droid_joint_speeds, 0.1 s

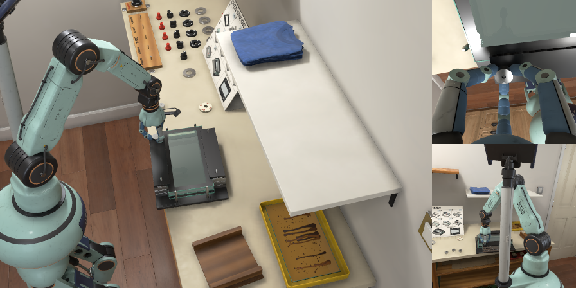R joints -30 25 115 -7 34 166, 369 223 91, 0 0 -100, -65 -76 0, 22, tips 0 -19 146, 16 9 146, -16 9 146. Torso joints 284. Base. Camera 318 -1151 1491, 14 67 -73, 97 -23 -3

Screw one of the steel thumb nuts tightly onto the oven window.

[0.00, 0.00, 0.00, 0.00, 0.00, 0.00, 0.95, 0.000, -0.098, 0.065, 0.104, 0.061, 0.092, -0.114, 0.073, 0.094, 0.000, 0.000, 0.000, 0.00]
